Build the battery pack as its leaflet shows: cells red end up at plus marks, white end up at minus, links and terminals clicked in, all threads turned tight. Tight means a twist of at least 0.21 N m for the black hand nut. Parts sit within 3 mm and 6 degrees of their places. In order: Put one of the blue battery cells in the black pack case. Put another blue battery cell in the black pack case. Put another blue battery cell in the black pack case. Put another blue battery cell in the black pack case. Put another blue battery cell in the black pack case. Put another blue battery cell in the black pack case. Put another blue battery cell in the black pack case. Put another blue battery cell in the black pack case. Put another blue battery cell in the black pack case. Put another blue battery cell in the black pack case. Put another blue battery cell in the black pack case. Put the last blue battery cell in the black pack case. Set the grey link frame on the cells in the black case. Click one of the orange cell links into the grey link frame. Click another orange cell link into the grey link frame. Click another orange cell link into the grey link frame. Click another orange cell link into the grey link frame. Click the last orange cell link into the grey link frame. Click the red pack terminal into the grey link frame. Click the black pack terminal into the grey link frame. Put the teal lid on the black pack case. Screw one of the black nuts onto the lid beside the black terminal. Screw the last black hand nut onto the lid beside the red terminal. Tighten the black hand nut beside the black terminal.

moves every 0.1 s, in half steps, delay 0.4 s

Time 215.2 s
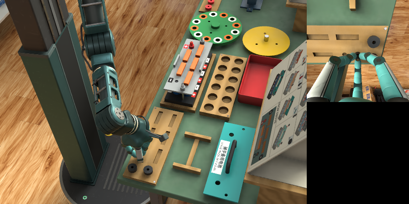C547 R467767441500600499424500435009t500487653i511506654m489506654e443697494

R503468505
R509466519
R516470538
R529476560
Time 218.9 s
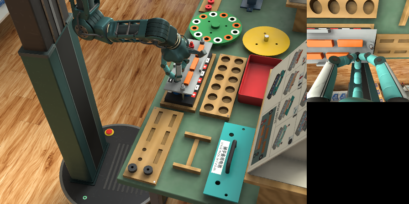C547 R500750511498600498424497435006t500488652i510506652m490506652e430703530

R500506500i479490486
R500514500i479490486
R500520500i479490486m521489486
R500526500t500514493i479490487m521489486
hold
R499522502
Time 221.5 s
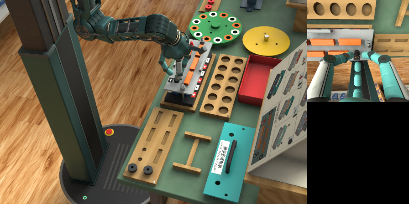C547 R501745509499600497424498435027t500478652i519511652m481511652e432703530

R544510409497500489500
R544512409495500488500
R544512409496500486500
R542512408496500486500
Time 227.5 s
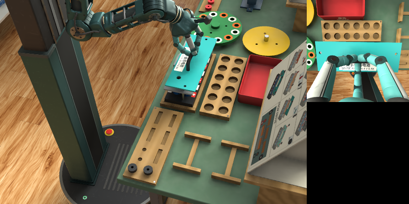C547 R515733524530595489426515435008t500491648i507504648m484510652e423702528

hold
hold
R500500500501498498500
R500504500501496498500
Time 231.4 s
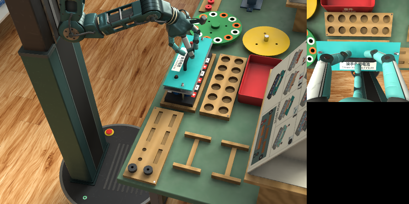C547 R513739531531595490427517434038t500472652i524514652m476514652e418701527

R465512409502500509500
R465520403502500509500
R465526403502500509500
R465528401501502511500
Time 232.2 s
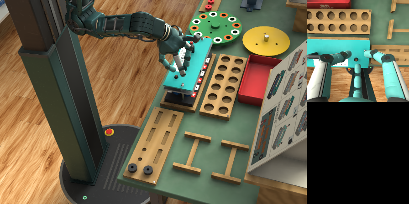C547 R503739505525597493426514434038t500472652i524514652m476514652e425702536

R453530408501502511500
R449530409501502511500
R446532412501500511500
R445530414502500509500
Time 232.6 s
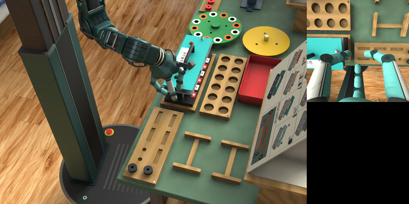C547 R495745484518598495425510434038t500472652i524514652m476514652e436703530

R445530414502500509500
R443530414501500511500
R443530414501502511500
R446528417502502509500
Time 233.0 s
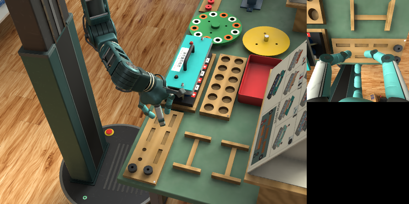C547 R484752464512599497425507435038t500472652i524514652m476514652e442703517

R449526421502500509500
R459520439
R473514457500500506500
R485508479
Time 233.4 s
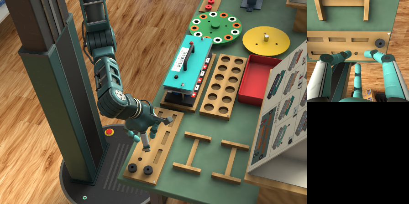C547 R471759446506600499424503435038t500472652i524514652m476514652e443699500

hold
hold
hold
R502512501
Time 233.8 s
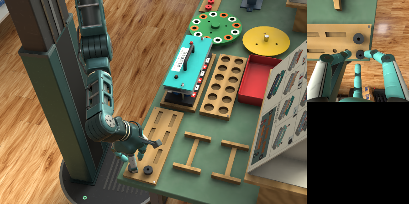C547 R462764432501600501424501435038t500472652i524514652m476514652e442693485

R502524501
R501528498
R501526498
R500516500
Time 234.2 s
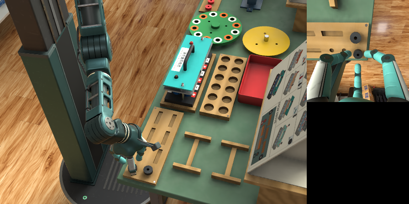C547 R462764431500600500424500435038t500472652i524514652m476514652e442692484

hold
hold
R499500502500502500500t500503500i498499500m502499500
Rt500508500i493496500m507496500
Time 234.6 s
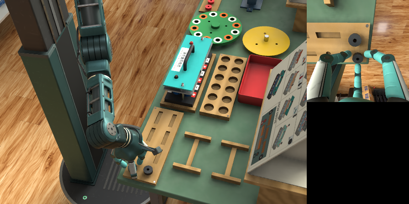C547 R462769431500600500424500435038t500472652i524514652m476514652e442691482

R500500500t500501500i499499500m502499500
Rt500505498i493496497m507496497
Rt500504500i498499500m503498500
Rt500504500i497498500m503498500
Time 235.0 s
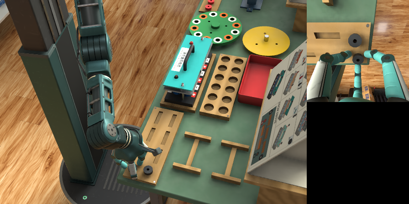C547 R462770431500600500423500436037t500474652i523513652m477513652e442691482

Rt500500499i499500500m501500500
Rt500504497i492496496m508496496
Rt500509495i487493493m513493493
hold
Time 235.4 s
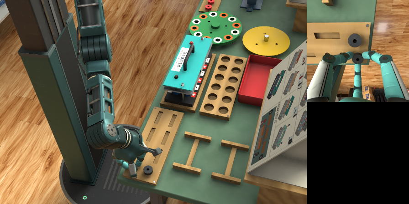C547 R462770431500600500423500436026t500479652i519511652m482511652e442691482

R500496500i489494495
R501482502
R504468507500502500500
R514466523500512500500
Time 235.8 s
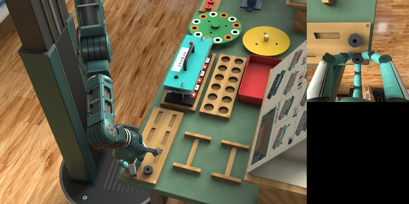C547 R462770431500600500423500436024t500479651i517510651m483510651e442691482

R527470543500520500500
R542472566i488493494
R552470581500502500500t500510496i487492493m513493493
R554470588500494500500
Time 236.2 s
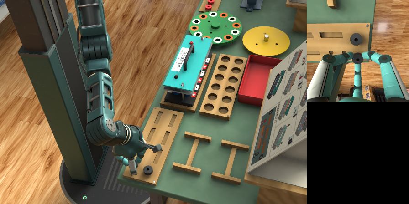C547 R462765432500600500422500437024t500479651i517510651m483510651e442692484

R556470588501488498500
R556470588501486498500
R554468588502486501500
R554470588502486501500
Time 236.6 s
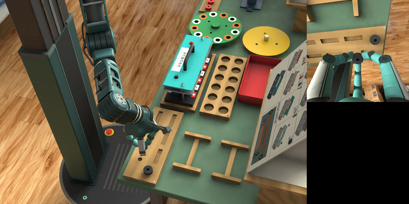C547 R472759447500600500418499443023t500479651i517510651m483510651e443699500

R557470586501486498500
R557470586501488498500
R554470588502486499500
R553472585502484499500
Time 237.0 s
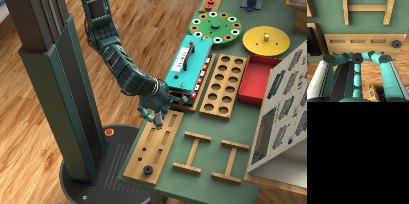C547 R484752466499600500424499435023t500479651i517510651m483510651e444702513

R553474579501480498500
R544482566502472499500
R532490548502468501500
R521502529502476501500
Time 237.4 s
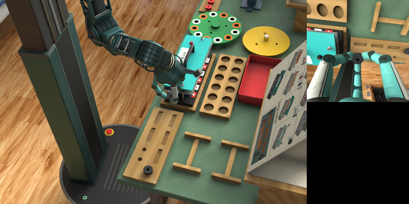C547 R496745486500600499432499427023t500479651i517510651m483510651e442703521

R512510516501486498500
R506508508501494498500
hold
hold
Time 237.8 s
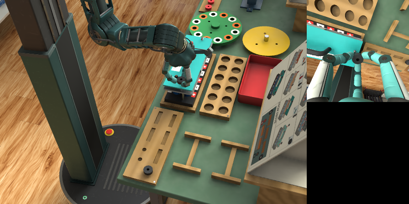C547 R504742499500600499448499415023t500479651i517510651m483510651e444703522

hold
R499504498502500501500
R497508497
R497508497
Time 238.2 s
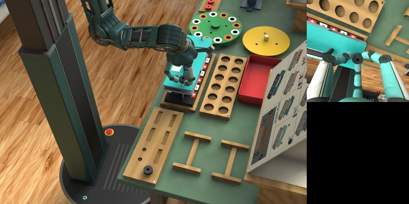C547 R505743500500600500451500413023t500479651i517510651m483510651e445703522

R498506499
R500506500
R500508500
R500508500
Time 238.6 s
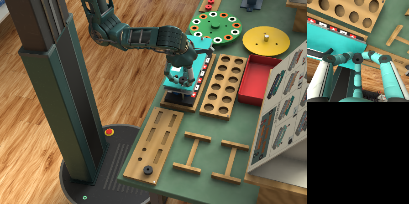C547 R505745500500600500451500413023t500479651i517510651m483510651e445703522

R500506500
R500504500
R500504500
hold
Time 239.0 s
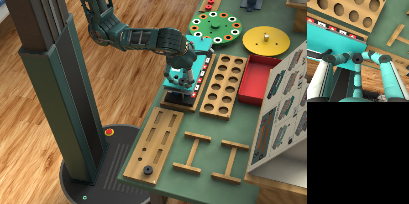C547 R505746500500600500451500413023t500479651i517510651m483510651e444703522

hold
R501502498500534500500t500513494i484490490m517491490
R501502498500570500500t500514494i483489490m518490490
R501502498500584500500
R501502498500586500500
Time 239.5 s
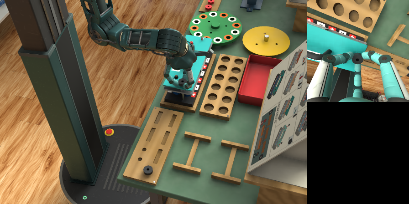C547 R505747500500600500451500413023t500479651i517510651m483510651e444703522

R501502498498586499500
R501502498498586499500
R501502498500586500500
R501500498500580500500t500511496i487492494m514492493
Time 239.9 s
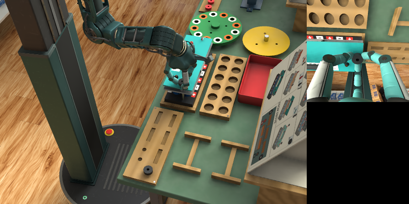C547 R505747500500600501416500445023t500479651i517510650m484509651e436703527

R501500496498552499500t500504499i496497498m505497498
R501498496498520499500t500499500i501500500m499500500
Rt500498500
R501498496498494499500t500498500i501501500m499501500
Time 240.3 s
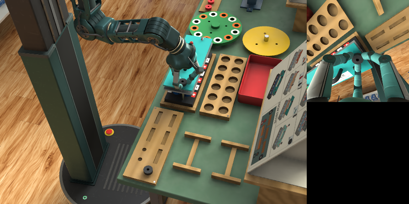C547 R505747500500600501400500498023t500479651i517510650m483510651e431703530

R499498498500458500500m500500499
R498498499500418500500
R500500500500396500500
R502500501500390500500
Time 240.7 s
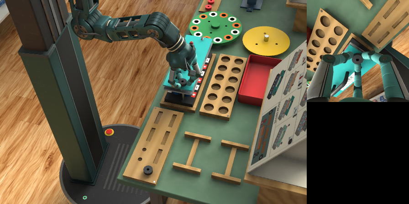C547 R505747500500600501402500521027t500478652i518510651m481511652e429703530

R502500499500388500500t500501499
R501500498500392500500t500499501i501501502m499501502
R501500498502416501500i499499502m501499502
R500500500502450501500t500498501
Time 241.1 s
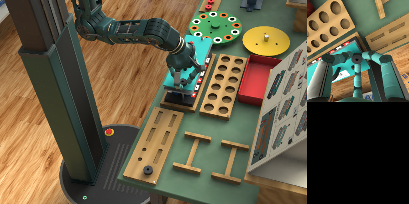C547 R505746500500600500404500471028t500476652i519511651m481511651e434703529

R500500500502514501500i496498500m504498500
R500500500501576502500t500508497i492496496m507496496
R498500499499606502500t500515494i485491491m515491491
R499498502498612499500t500519492i479488487m521488487
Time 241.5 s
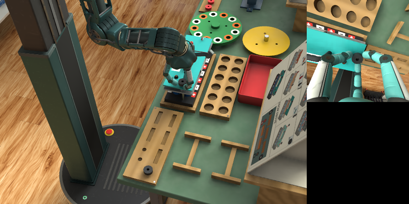C547 R505747500500600500450500413030t500475653i520511652m480511652e444703522

R499498502498612499500i481489488
R501498502499610498500t500514494i485491491m516491491
R502496501499586498500t500505498i494497497m506497497
R504496499499550498500t500499500i501500500m499500500
